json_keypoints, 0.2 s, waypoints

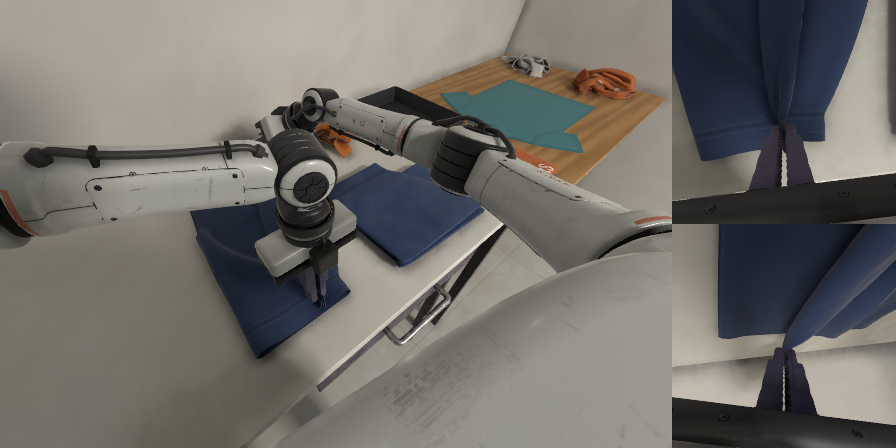R 782 -148 879, 65 45 -62, -32 89 32, 4. L 350 -112 857, 0 0 -100, 16 -99 0, 7. Base. Head -29 49. Camera 139 -38 1282, 58 -32 -75, -48 -88 0
{"right": {"points": [704.4, -202.0, 952.5, 785.8, -158.6, 874.9, 778.3, -137.5, 882.4]}, "left": {"points": [349.9, -111.7, 977.5, 352.1, -125.1, 857.5, 347.8, -98.9, 857.5]}, "base": [0.0, 0.0, 0.000], "head": [-0.499, 0.848]}

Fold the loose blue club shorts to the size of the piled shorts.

{"right": {"points": [706.5, -218.4, 934.3, 787.8, -173.2, 857.7, 780.6, -152.9, 865.3]}, "left": {"points": [349.6, -112.5, 974.5, 351.7, -126.5, 854.5, 347.3, -99.3, 854.4]}, "head": [-0.497, 0.848]}
